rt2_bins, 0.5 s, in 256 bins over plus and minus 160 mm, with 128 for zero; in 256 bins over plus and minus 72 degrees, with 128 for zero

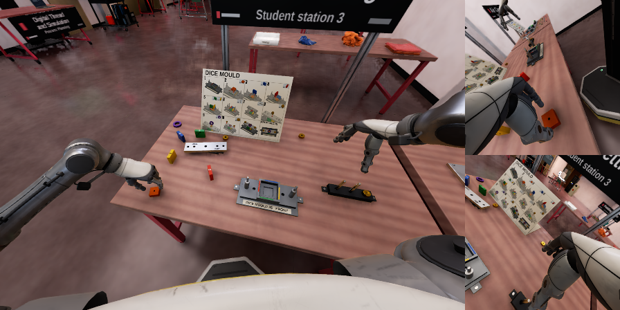R 403 -401 221, 0 0 -100, 100 0 0, 104, tips 9 -10 133, 25 112 135, 7 113 135, -11 113 131. L 449 273 42, 0 0 -100, -3 100 0, 30, tips 13 -19 134, 16 -83 135, 7 -47 80, -10 -43 71. Base. Camera 130 -8 581, 64 -7 -76, -10 -99 0

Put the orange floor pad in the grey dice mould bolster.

0 128 128 128 128 128 128 0 128 128 128 128 128 128 128 128 128 128 128 128 128 126 107 128 128 128 180 128 128 128 128 128 128 128 128 128 128 128 128 128 128 128
